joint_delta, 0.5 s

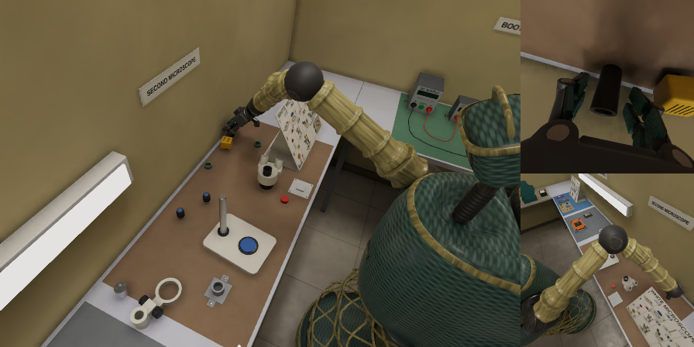R joints 123 1 -38 95 -75 34 81, 862 -572 55, 61 -10 -79, 15 99 -1, 68. Torso joints 546. Base. Camera 444 590 1020, 14 -68 -72, -96 -28 7

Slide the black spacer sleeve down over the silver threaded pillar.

R500500500500499500501453 B500500500
